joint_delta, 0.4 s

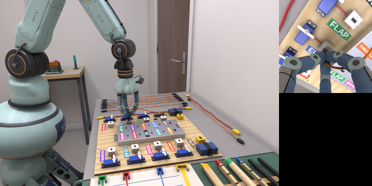R joints 21 19 122 5 32 55, 360 -148 60, 0 0 -100, 17 -99 0, 1, tips 0 -8 147, 8 4 147, -7 4 146. Torso joints 270. Base. Camera 302 -831 367, 15 94 -31, 98 -17 -4

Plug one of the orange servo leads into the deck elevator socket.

R496520499504481424499t500501500i497501499m503494499 B500500500
